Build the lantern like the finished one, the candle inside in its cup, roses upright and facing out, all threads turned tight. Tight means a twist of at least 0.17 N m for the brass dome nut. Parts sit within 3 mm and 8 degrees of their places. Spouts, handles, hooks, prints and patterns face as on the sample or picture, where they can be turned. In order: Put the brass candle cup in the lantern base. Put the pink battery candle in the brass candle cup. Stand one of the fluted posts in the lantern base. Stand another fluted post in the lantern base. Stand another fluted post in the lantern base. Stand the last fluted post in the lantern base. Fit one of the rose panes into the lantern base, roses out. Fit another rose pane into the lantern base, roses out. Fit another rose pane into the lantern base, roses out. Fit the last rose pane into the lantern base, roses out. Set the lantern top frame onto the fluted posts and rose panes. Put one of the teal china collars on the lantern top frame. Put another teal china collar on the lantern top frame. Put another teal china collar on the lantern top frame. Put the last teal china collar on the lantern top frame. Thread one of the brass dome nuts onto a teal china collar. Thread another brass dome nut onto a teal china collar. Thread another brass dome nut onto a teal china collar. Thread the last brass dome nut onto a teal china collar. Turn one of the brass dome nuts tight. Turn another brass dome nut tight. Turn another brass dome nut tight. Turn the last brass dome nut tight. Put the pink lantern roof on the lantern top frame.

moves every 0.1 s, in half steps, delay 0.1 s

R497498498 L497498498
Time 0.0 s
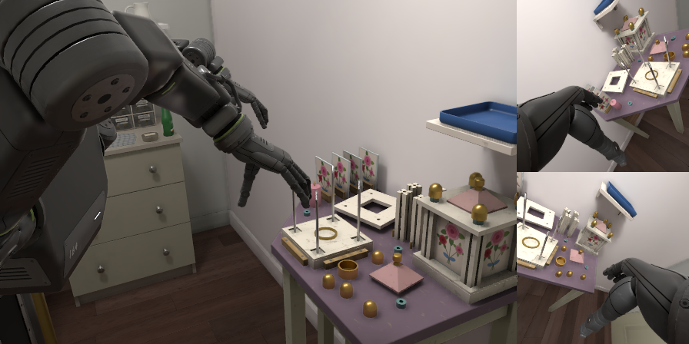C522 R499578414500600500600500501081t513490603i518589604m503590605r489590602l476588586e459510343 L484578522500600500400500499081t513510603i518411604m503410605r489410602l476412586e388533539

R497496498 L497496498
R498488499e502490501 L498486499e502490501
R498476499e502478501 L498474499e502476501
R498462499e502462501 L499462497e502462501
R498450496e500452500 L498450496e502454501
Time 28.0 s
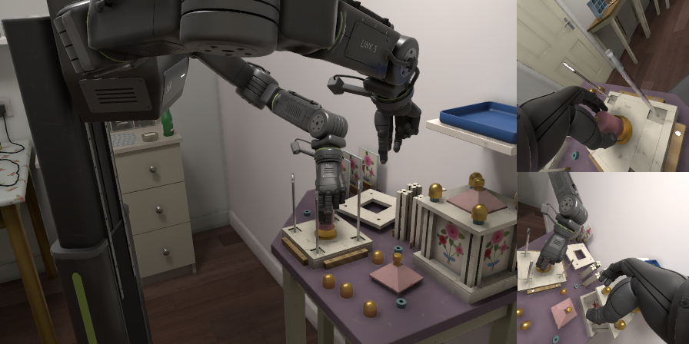C522 R550568436500600500548500588049t512508604i520570605m505570605r492533555l482532550e490502365 L528619476501600500512500599038t512486604i519436605m505435605r491464548l482465543e493562559

L497490501r500502506l500500504
L498476499l501501503
L500450500l501501503
L502418501500498500500l501501502
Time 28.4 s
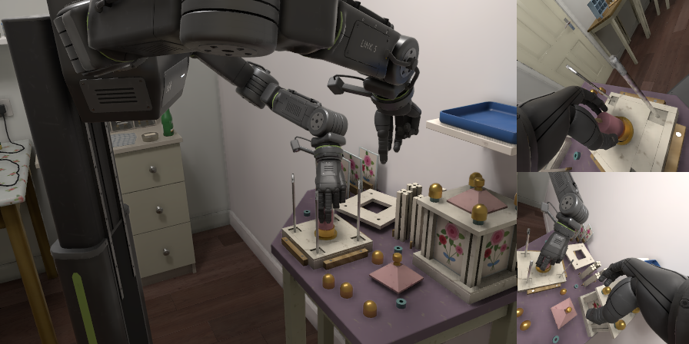C522 R550568436500600500548500588049t512508604i520570605m505570605r492533555l482532550e490502365 L528617475501600500512500599040t513487604i519435605m505434605r491466554l482467548e493562560

L508392503500490500500t500497500i500501500m500501500r500500501
L514378504500480500500t500492499i500503500m500504499r500500499
L524388506500470500500t500498500i500501500m500501500r500500501l500500501
L533414508500462500500t500493499i500504499m500504499r500500499l500499500
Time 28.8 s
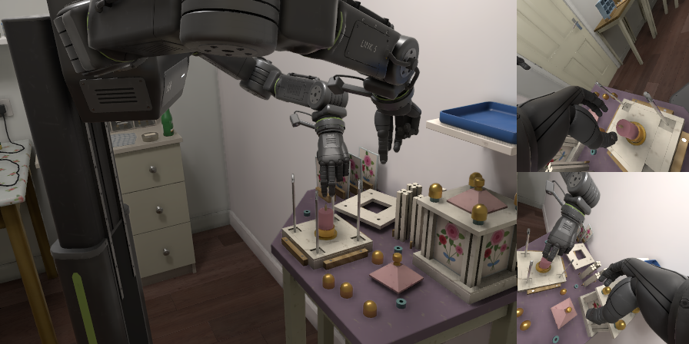C522 R550568436500600500548500588049t512508604i520570605m505570605r492533555l482532550e490502365 L530599476502600500505500600034t513483604i519437605m505436605r491466555l482467549e495557563

L541442507500456500500t500503500i501500500m500500501r500500501l500500501
L542464509499452502500
L542476509499452502500t500504501i500498501
L542482509500452500500
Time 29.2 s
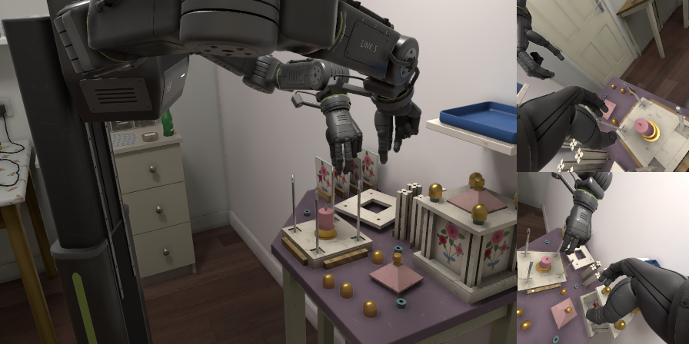C522 R550568436500600500548500588049t512508604i520570605m505570605r492533555l482532550e490502365 L537590477501600500480500598035t513484604i520437605m505437606r491466556l482467550e497553564

L544482510500452500500m500500499
L544484510501450498500
L544486510498450499500
L542488509498450499500
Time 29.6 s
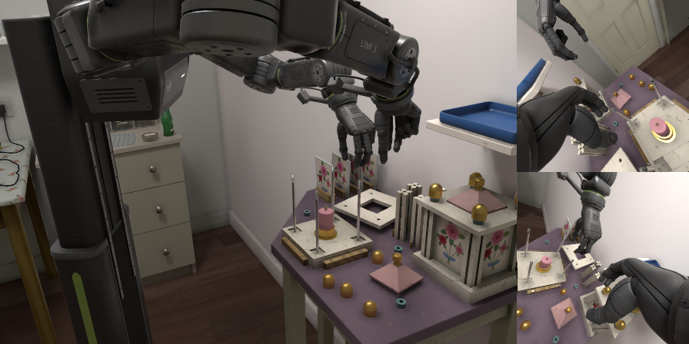C522 R550568436500600500548500588049t512508604i520570605m505570605r492533555l482532550e490502365 L544587479500600501453499588036t513485605i520436606m505437605r491466556l482467550e498553564

L542490509498452499500
L542494509501452498500
L542500509501452498500
L542504509501452498500
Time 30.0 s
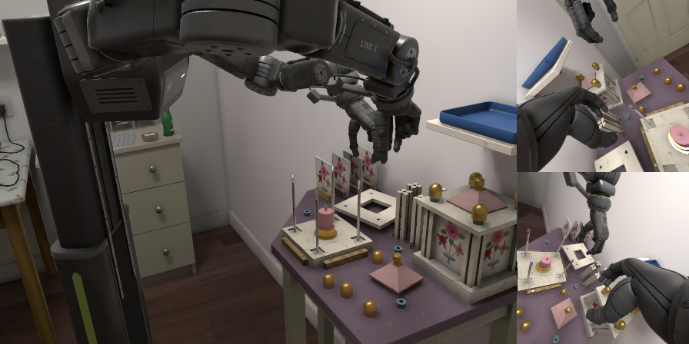C522 R550568436500600500548500588049t512508604i520570605m505570605r492533555l482532550e490502365 L552586480500600500430500572036t513485605i520436606m505437605r491466556l482467550e498554561

L542508509500452500500
L541512510500450500500
L541516510500450500500
L544520510501450498500
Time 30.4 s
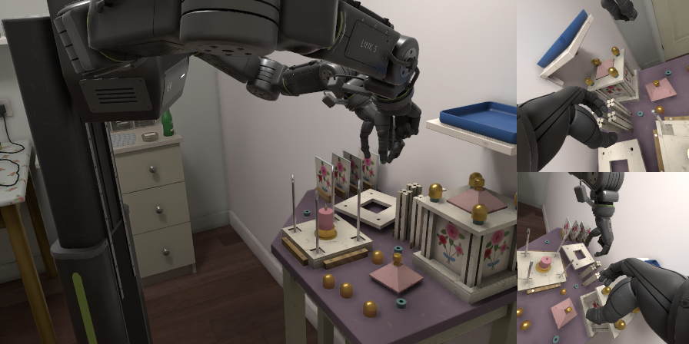C522 R550568436500600500548500588049t512508604i520570605m505570605r492533555l482532550e490502365 L559588481500600500413499549036t513485605i520436606m505437605r491466556l482467550e499556557

L544522510501452498500e511508464
L542524509499452497500
L542524509499452497500
L542526509501452498500
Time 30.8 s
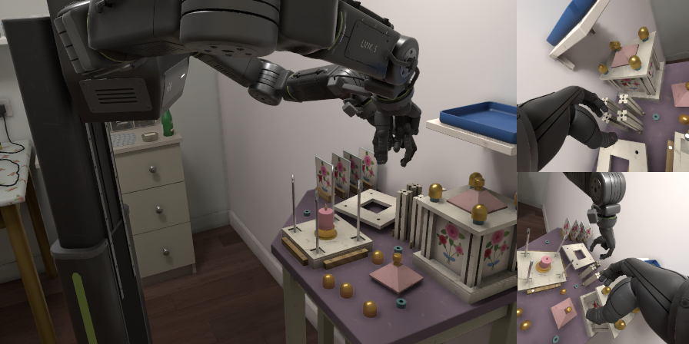C522 R550568436500600500548500588049t512508604i520570605m505570605r492533555l482532550e490502365 L567592483500600500403500523036t513485605i520436606m505437605r491466556l482467550e501558551

L542526509500452500500
L542526509500452500500
L541526510501452498500
L539524509501454498500e517494449
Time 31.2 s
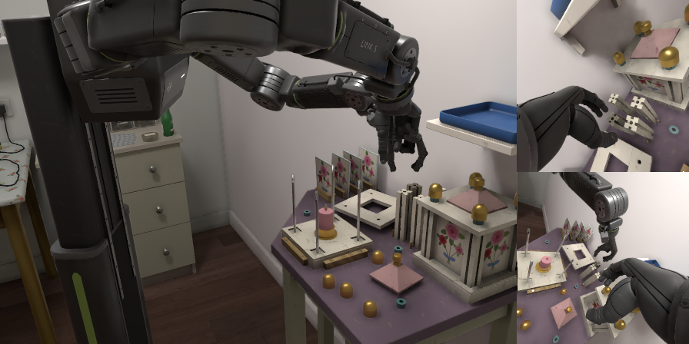C522 R550568436500600500548500588049t512508604i520570605m505570605r492533555l482532550e490502365 L574596484499600500400499495036t513485605i520436606m505437605r491466556l482467550e503560543

L532526509501462498500e517490456
L522528507501472498500e512492467
L511524505
hold
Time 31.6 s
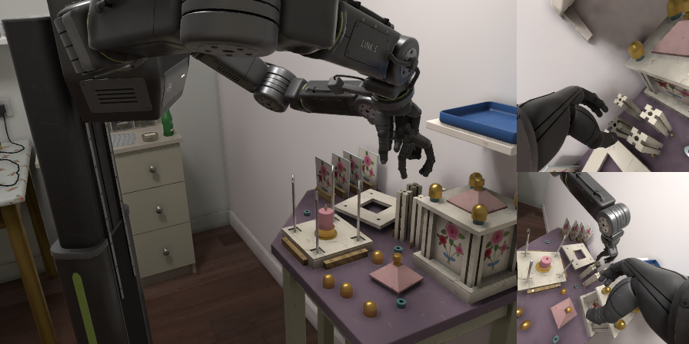C522 R551568436500600500548500588049t512508604i520570605m505570605r492533555l482532550e490502365 L580601485500600501403500474036t513485605i520436606m505437605r491466556l482467550e505559536

L499506502498498499500
hold
hold
hold
hold
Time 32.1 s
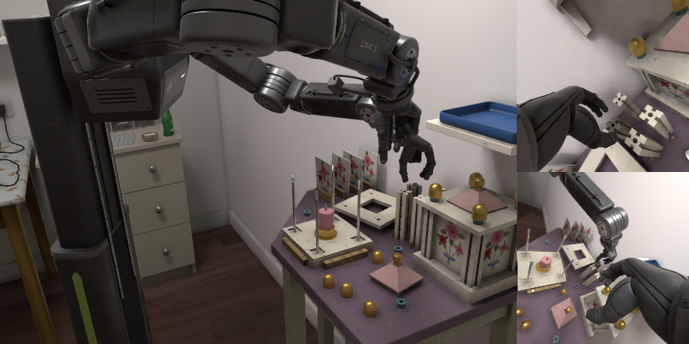C522 R550568436500600500548500588049t512508604i520570605m505570605r492533555l482532550e490502365 L580602485500600500404500472036t513485605i520436606m505437605r491466556l482467550e505559535

L497508501
L497520501
L497534501
L499540502
L499538502
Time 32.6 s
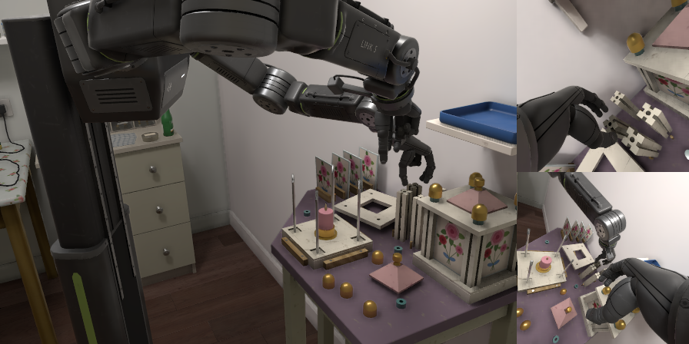C522 R550568436500600500548500588049t512508604i520570605m505570605r492533555l482532550e490502365 L580605485500600500404500472036t513485605i520436606m505437605r491466556l482467550e504560534

L499530502
L497518501
hold
hold
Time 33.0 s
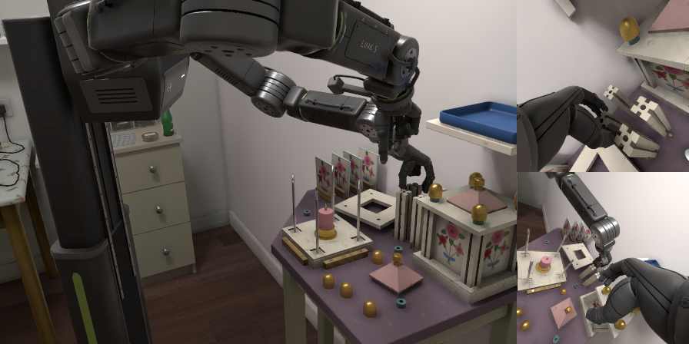C522 R551568436500600500548500588049t512508604i520570605m505570605r492533555l482532550e490502365 L580611485500600500404500472036t513485605i520436606m505437605r491466556l482467550e503561533

Lt500497500i500504500m500502501
Lt500491500i500509500m500508501
Lt500493500i500507500m500507500
Lt500492499i500504499m500504499r500500499l500500499
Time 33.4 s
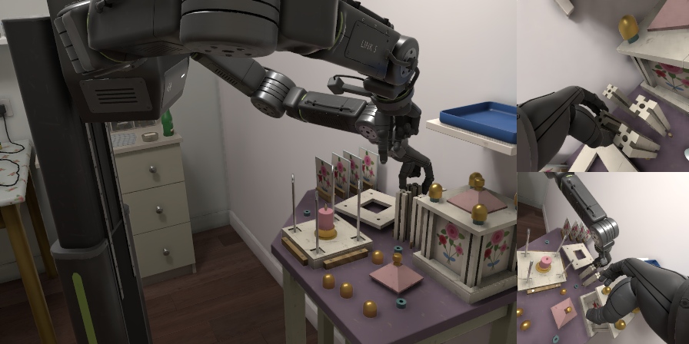C522 R550568436500600500548500588049t512508604i520570605m505570605r492533555l482532550e490502365 L580611485500600500404500472030t513482605i520440606m505439606r491466556l482467550e503561533

Lt500499500i500503500m500503500
Lt500497499i500503499m500502499
Lt501489497i499508498m500506498r500500499l501499499
Lt502479493i499511497m500509496r500500497l501500498
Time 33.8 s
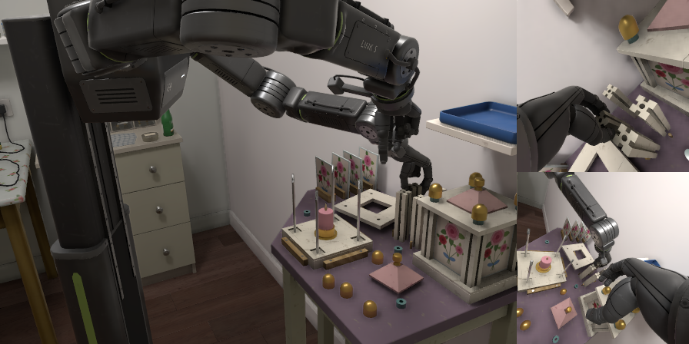C522 R550568436500600500548500588049t512508604i520570605m505570605r492533555l482532550e490502365 L580611485500600500404500472022t513478605i520444606m505444605r492466555l482467550e503561533

L498496503t502477491i498512496m500510496l501500498
L498484503t502477492i498512496m500510496l501500498
L499466502i498513496m499511496r500500498l501500498
L497440501r500500498l500500498
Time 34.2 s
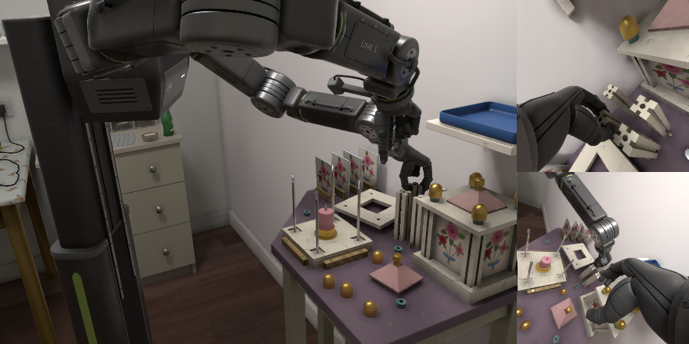C522 R551568436500600500548500588049t512508604i520570605m505570605r492533555l482532550e490502365 L580611485500600500404500472018t513476604i519445605m506445605r492466552l483467547e503561533

L498412499t503478492r500500498l500500498e534448525
L495390497500502500500e563390551
L493374500500506500500m500510496r500500498l500499498e576344562
L481368500501512503500e566332560
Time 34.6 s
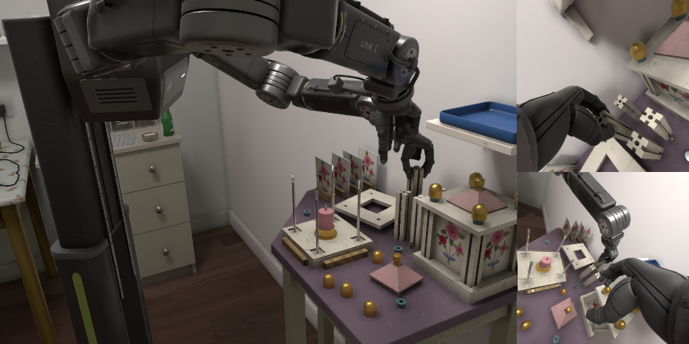C522 R550568436500600500548500588049t512508604i520570605m505570605r492533555l482532550e490502365 L581598484501600500404501473018t513476604i519445605m505446605r492466550l482467545e508554537

L466368497501520503500e544348553
L450380489501530503500r500499499l500499499e525370545
L437398480501538503500e511388541
L431418474501544503500e503402535
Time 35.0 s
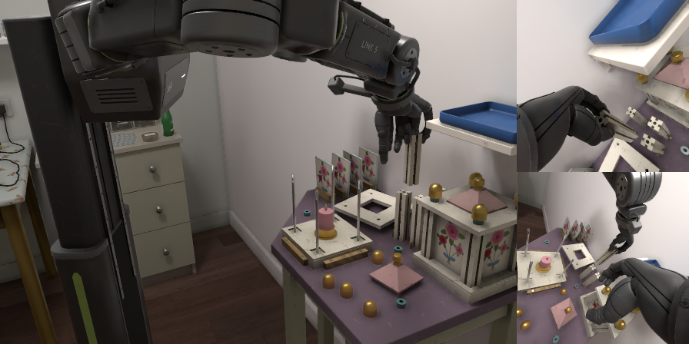C522 R551568436500600500548500588049t512508604i520570605m505570605r492533555l482532550e490502365 L577577483501600500401501483018t513476604i520445605m505446605r492466549l482466544e517529547

L428436472501548503500e498410532
L429450470501548503500r500499499e495418523
L428458472501548503500e493426517
L427464469501550503500e492444516
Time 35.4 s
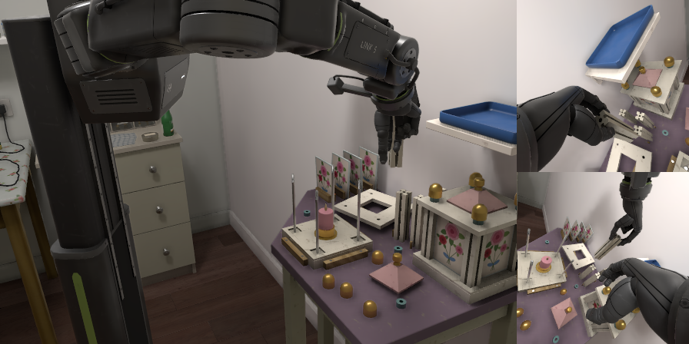C522 R550568436500600500548500588049t512508604i520570605m505570605r492533555l482532550e490502365 L565565478501600500400501509018t513476604i520445605m505446605r492465548l482465543e517513553

L427470469499550502500
L427476469499550502500
L427480469499550502500
L429486470499550502500
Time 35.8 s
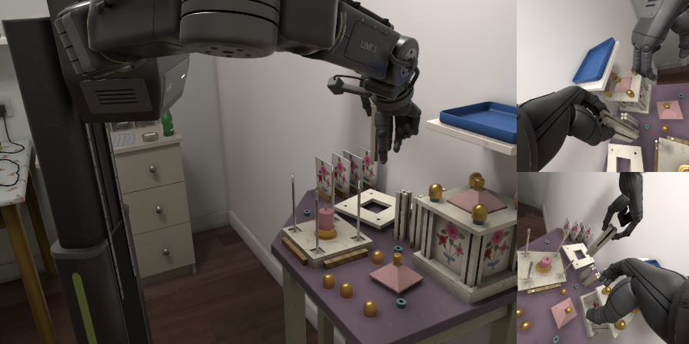C522 R550568436500600500548500588049t512508604i520570605m505570605r492533555l482532550e490502365 L554560473500600500407500537018t513476604i520445605m505446605r492465547l482465543e515506556

L429490470500548500500e497508512
L429496470500548500500
L429502470500548500500
L429508470499550502500
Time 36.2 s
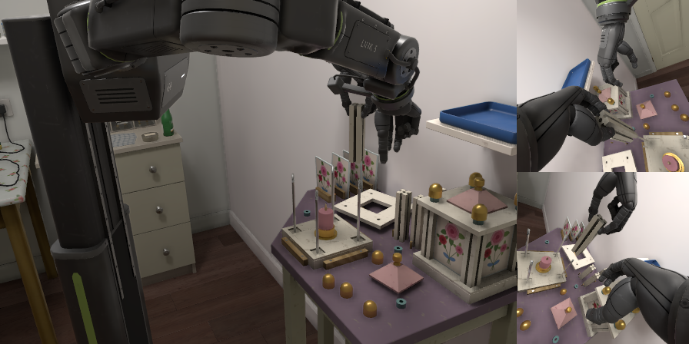C522 R551568436500600500548500588049t512508604i520570605m505570605r492533555l482532550e490502365 L542558468501600500421500561018t513476604i520445605m505446605r492465547l482465543e515506557

L429512470499550502500
L429512470499548502500
L429514470500548500500
L438520474500542500500
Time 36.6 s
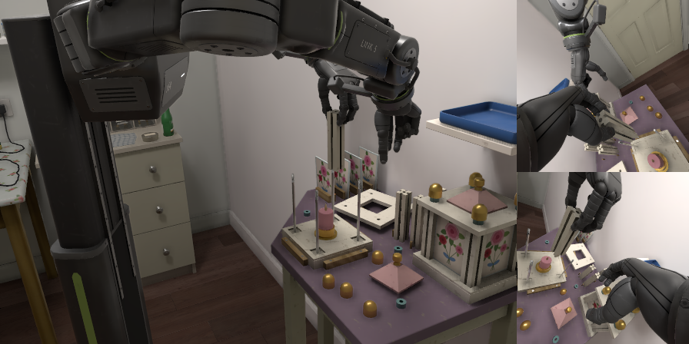C522 R551568436500600500548500588049t512508604i520570605m505570605r492533555l482532550e490502365 L531560463500600500441500581018t513476604i520445605m505446605r492465547l482465543e515508557

L451528480500532500500e506514487
L470532487499520502500e504514493
L484528495
L491518499
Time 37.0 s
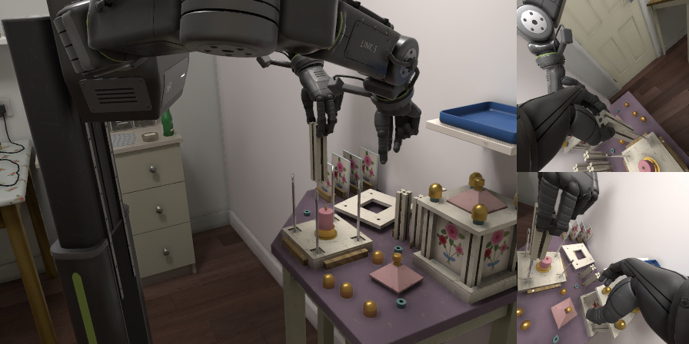C522 R550568436500600500548500588049t512508604i520570605m505570605r492533555l482532550e490502365 L522564459501600500459500591018t513476604i520445605m505446605r492465547l482465543e516510555

L496510502
hold
hold
hold
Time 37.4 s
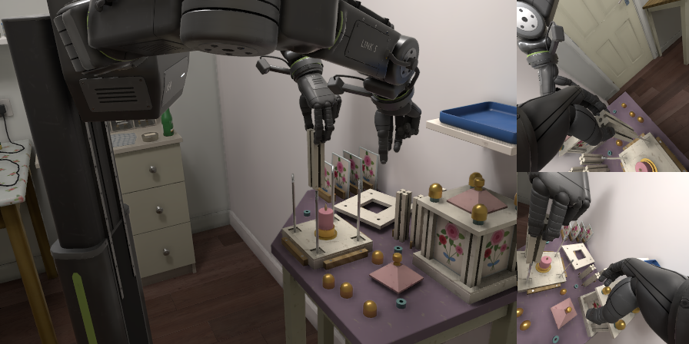C522 R551568436500600500548500588049t512508604i520570605m505570605r492533555l482532550e490502365 L521567458500600500460500592018t513476604i520445605m505446605r492465547l482465543e516511554

L497498501
hold
L497502501500502500500
L497506501500504500500
L497508501499506502500
L497510501
L499512502497504501500
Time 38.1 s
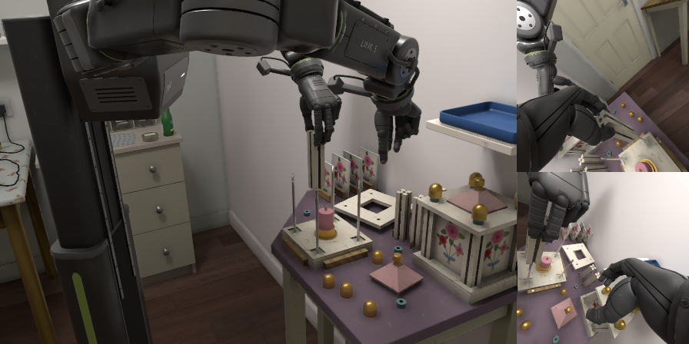C522 R550568436500600500548500588049t512508604i520570605m505570605r492533555l482532550e490502365 L521568458500600500462500593018t513476604i520445605m505446605r492465547l482465543e516512554

L499512502t501478492r499499499
L497510501
L497508501
L497506501
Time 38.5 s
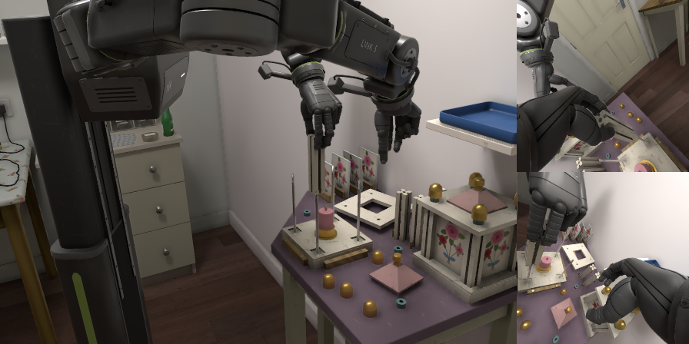C522 R550568436500600500548500588049t512508604i520570605m505570605r492533555l482532550e490502365 L522570458499600499464501593018t512476604i520446605m505446605r491464547l482465543e516513555

hold
hold
hold
hold
hold
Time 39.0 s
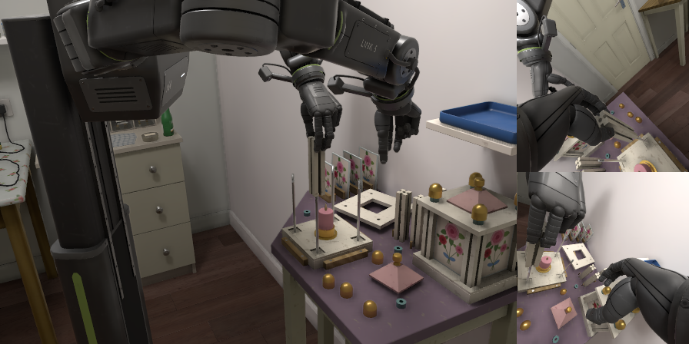C522 R550568436500600500548500588049t512508604i520570605m505570605r492533555l482532550e490502365 L522571458499600499464501593018t512476604i520446605m505446605r491464547l482465543e516514555

hold
L496500502
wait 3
L497512501
L497530501
L497556501t503478492
L499578502
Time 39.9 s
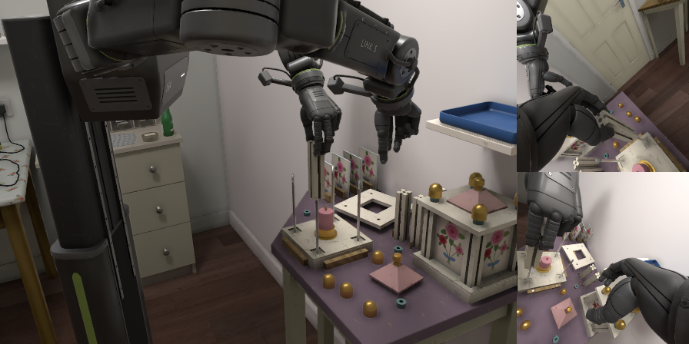C522 R550568436500600500548500588049t512508604i520570605m505570605r492533555l482532550e490502365 L521574458499600499464501593018t512476604i520446605m505446605r491464547l482465543e516516555

L498592503e497554491
L496600502
L496600502503500499500
L496598502
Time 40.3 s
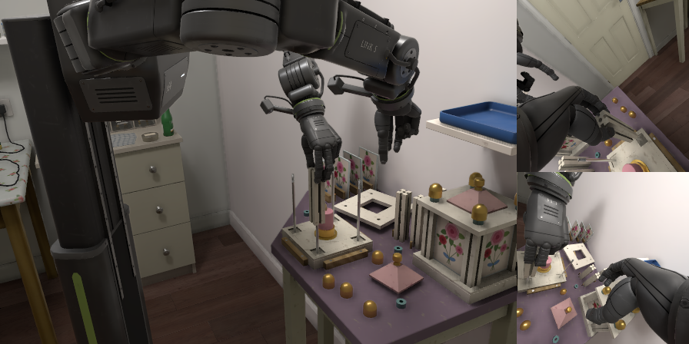C522 R551568436500600500548500588049t512508604i520570605m505570605r492533555l482532550e490502365 L521589458499600499464501593018t512476604i520446605m505446605r491464547l482465543e515524553

L496586502
L496570502
L499550502
L499532502
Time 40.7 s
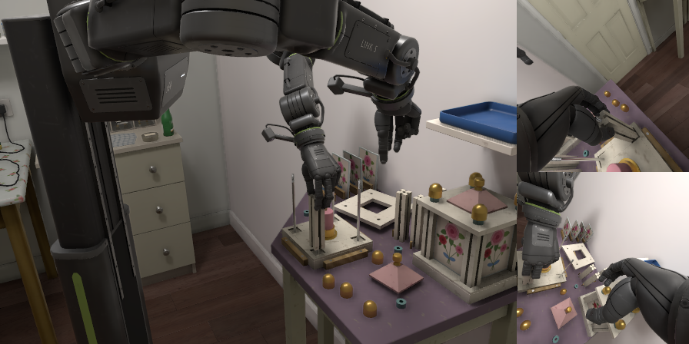C522 R550568436500600500548500588049t512508604i520570605m505570605r492533555l482532550e490502365 L521603458499600500464499593018t512476604i520446605m505446605r491464547l482465543e514534551

L497516501
hold
hold
hold
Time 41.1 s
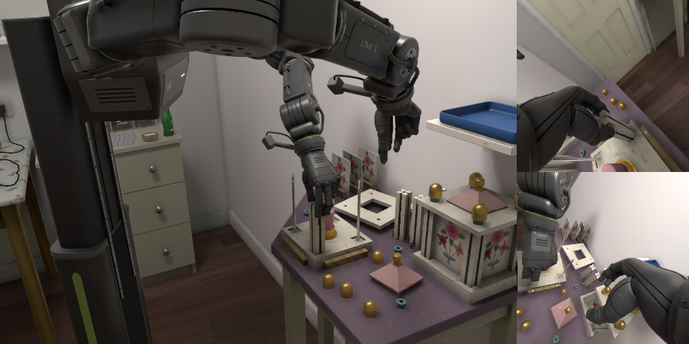C522 R550568436500600500548500588049t512508604i520570605m505570605r492533555l482532550e490502365 L521606458499600500464500593018t512476604i520446605m505446605r491464547l482465543e513536551

hold
Lt501488497i499506498m500505498
Lt500501500i500501500m500501500
Li500499500m500499500
Lt500501500i500498500m500498500
Lt500501500i500498500m500498500
Lt500502500i500497500m500497500
Lt500505500i500495500m500495500r500501503l500500502
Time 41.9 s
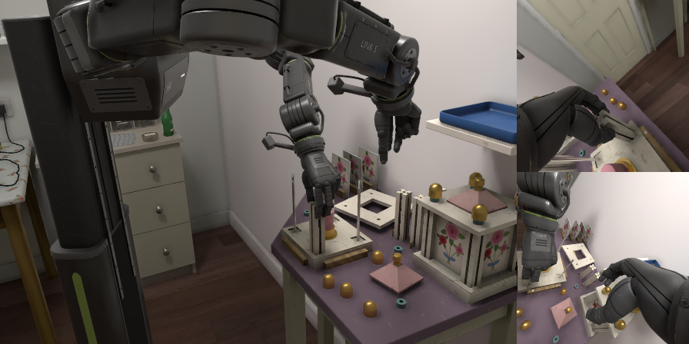C522 R551568436500600500548500588049t512508604i520570605m505570605r492533555l482532550e490502365 L521606458499600500464500593023t512479604i519443605m505443605r491464547l482465543e513537551

Ll500501503
Lr500502506l500502505
L499500502r500500504
R499504504500502500500t500505500i500495500m500495500 L499492502r500500502l500500502
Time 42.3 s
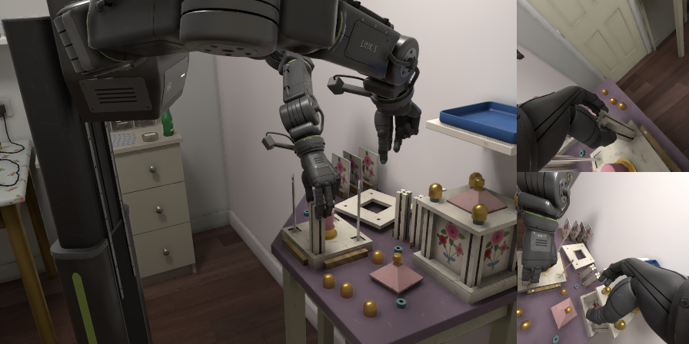C522 R550568436500600500548500588049t512508604i520570605m505570605r492533555l482532550e490502365 L521606458499600500464500593032t512483604i520439605m505439605r491465550l481466546e513537551

R504514512500506500500 L496478502r500500502l501500501
R510536525500512500500t500505500i500495500m500495500 L497452505t501500500l501500501
R519562544500520500500t500502500i500499500m500499500 L501422513e511444517
R525582560500526500500t500507499i499497499m500497499r500501499l500501499 L508406532r500500502l500500501e505426539
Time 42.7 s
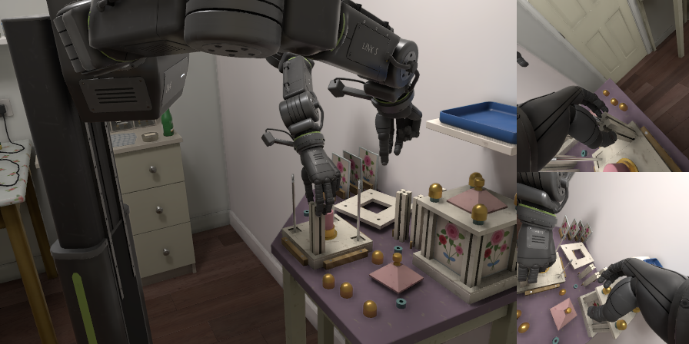C522 R551571438500600500551500586040t513513604i520565605m505565605r492533555l482532550e492502367 L521603458499600500464500593033t512484604i520438605m505439605r491466554l482467549e513535552

R534594572499530497500t500501500i500499500m500499500r500501501l500501500e566530579 L518406560l500500501e493418558
R537598582499532497500t500505500i500497500m500497500r500501500e564552585 L527424590e474424583
R540596588501532498500t500498501i500500501m500500501r500500501l500500501 L535450611e459438592
R545586596501528498500t500499500 L539472623e446450596
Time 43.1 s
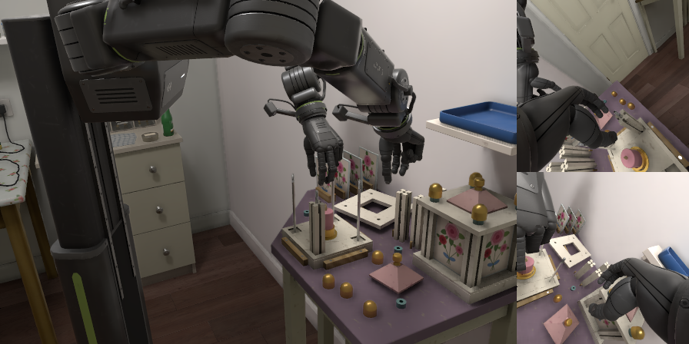C522 R557586448499600499564501577034t513516604i520563605m505563605r492534555l482533549e502507378 L524589466500600500464500593033t513484604i520438605m505439605r491466555l482467550e513523560

R549570604501524498500t500498500i500501500m500501500 L540486629500500500500e439456594
R553550609499518497500 L541490630e436464583
R554526612 L541492630e433472576
R546516595 L543492628e433478569
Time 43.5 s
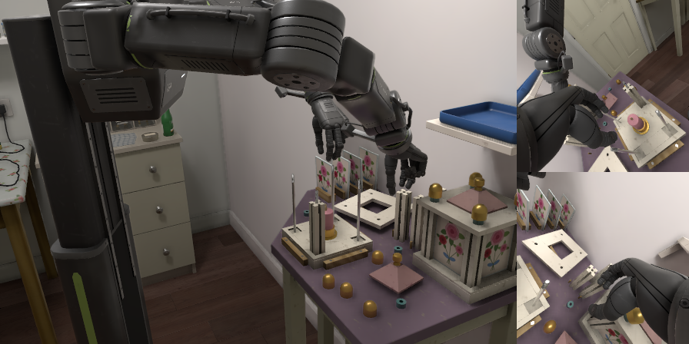C522 R565598464499600500574501567035t512515605i520563605m505563605r492534555l482533550e510517395 L531585487499600500464500593033t513484604i520438605m505439605r491466556l482467550e503515576

R531516566 L543494628
R516516537 L540494625501500498500
L538494618
L532494600
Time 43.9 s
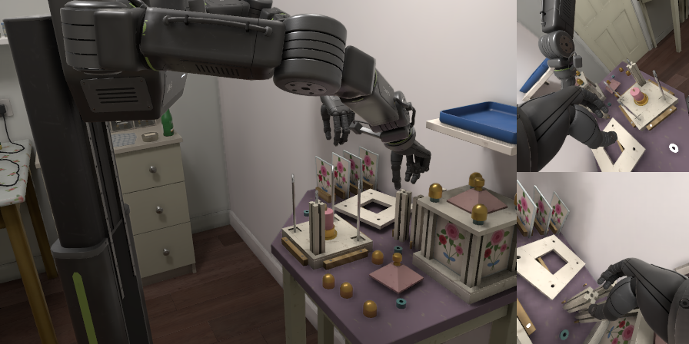C522 R572602477499600499576501565036t512515605i520563605m505563605r492534555l482533550e513522409 L539584509499600499464500593033t513484604i520438605m505439605r491466556l482467550e491513587

R498500499501500498500 L524494576
L514496548
L506498523
hold
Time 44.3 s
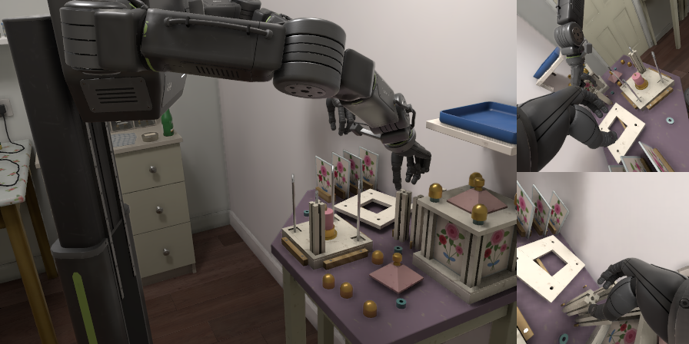C522 R572602478500600500576500565036t512515605i520563605m505563605r492534555l482533550e513523410 L544583524500600499464501593033t513484604i520438605m505439605r491466556l482467550e484514592

hold
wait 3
L498498496
R494498498
hold
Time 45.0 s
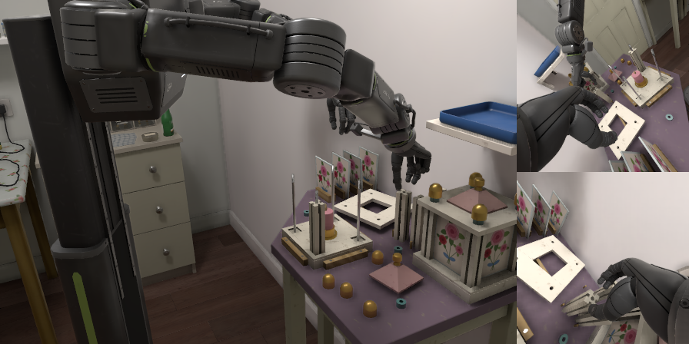C522 R572602478500600500576500565036t512515605i520563605m505563605r492534555l482533550e513523410 L544584525500600500464500593033t513484604i520438605m505439605r491466556l482467550e484514592

L498498496
R497498498
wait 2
R497508498
R497520498
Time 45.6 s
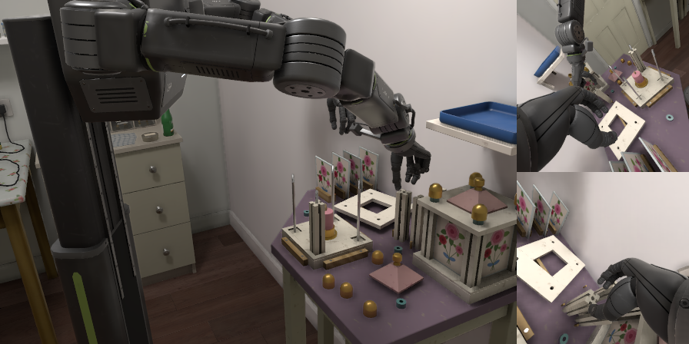C522 R572602478500600500576500565036t512515605i520563605m505563605r492534555l482533550e513523410 L544584525500600500464500593033t513484604i520438605m505439605r491466556l482467550e484514592

R497534498
R497542498
R497538498
R497530498
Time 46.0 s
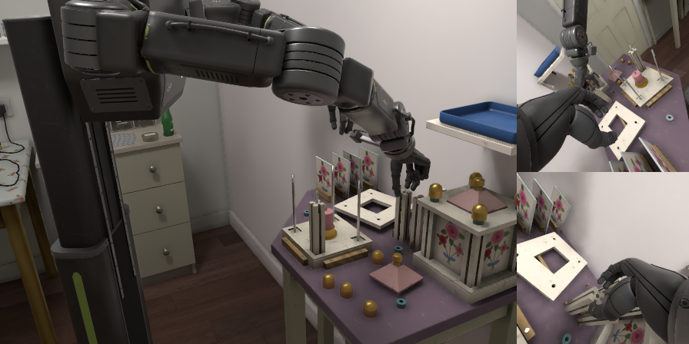C522 R572607478500600500576500565036t512515605i520563605m505563605r492534555l482533550e513527412 L544584525500600500464500593033t513484604i520438605m505439605r491466556l482467550e484514592

R497518498
hold
hold
R497498498t500503500i500497500m500497500
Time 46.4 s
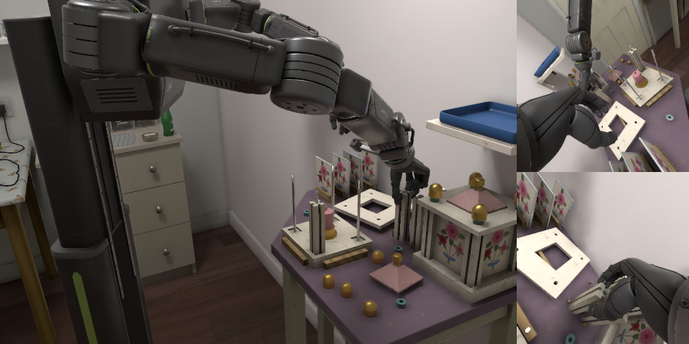C522 R572611478500600500576500565036t512515605i520563605m505563605r492534555l482533550e512530413 L544584525500600500464500593033t513484604i520438605m505439605r491466556l482467550e484514592

Rt500509500i500492500m500492500
Rt500504500i500495500m500496500
Rt501508498i500497499m500497499r500500499l500500499
Rt500501500i500498500m500498500r500499500l501500500
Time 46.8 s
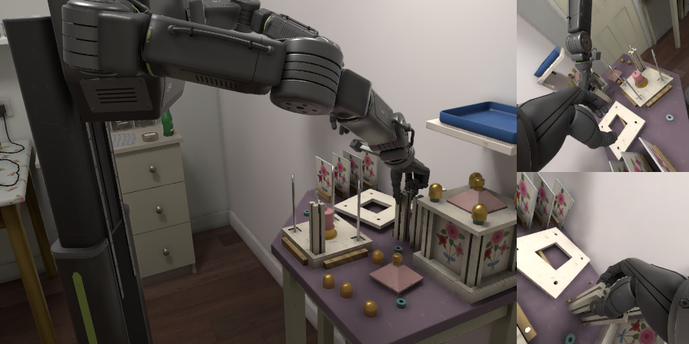C522 R572611478500600500576500565024t513521605i520558605m505558605r492534555l482533550e512530413 L544584525500600500464500593033t513484604i520438605m505439605r491466556l482467550e484514592

Rt500503500i500496500m500496500r500500501
Rt500497500i500501500r500500501
Rt500501500i500499500m500499500
Rt501511498i499495499m500497499r500500498l500500499
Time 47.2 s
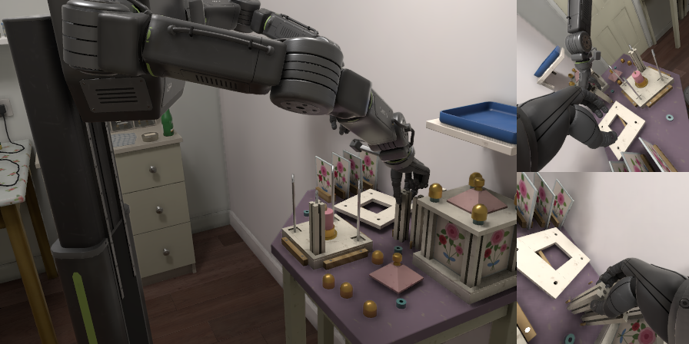C522 R572611478500600500576500565022t513521604i520556605m505556605r492534556l483533550e512530413 L544584525500600500464500593033t513484604i520438605m505439605r491466556l482467550e484514592

Rt502521494i499490498m500493497l500500498
R497496498t502524492i499489497m500490496r500500497
R497484498t502522492l500500498
R494464498t502522492i498487496m499488495r500500498l500500498
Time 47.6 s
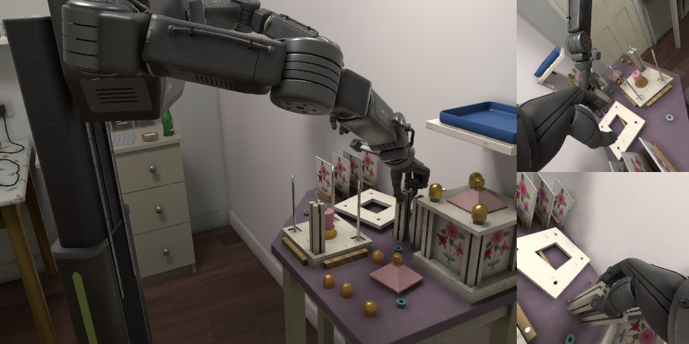C522 R572611478500600500576500565018t513525604i520555605m505555605r492534554l482533548e512530413 L544584525500600500464500593033t513484604i520438605m505439605r491466556l482467550e484514592

R487432501r500500498e506450480
R477402506500504500500r500500498l501500498e505428470
R460384514502508501500e505420467
R444376520502512501500r500500498l500501498e502420468
